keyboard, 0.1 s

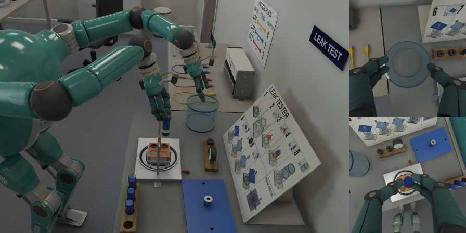R 3 548 779, 36 93 -11, -24 -2 -97, 15, tips 0 -17 145, 12 15 147, -12 16 147. L 153 610 1038, 41 91 -6, -14 -1 -99, 81, tips 0 50 146, 12 -48 146, -12 -49 146. Base. Camera 775, 3 58 81, 100 -6 0

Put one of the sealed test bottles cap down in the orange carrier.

R> f3 x15
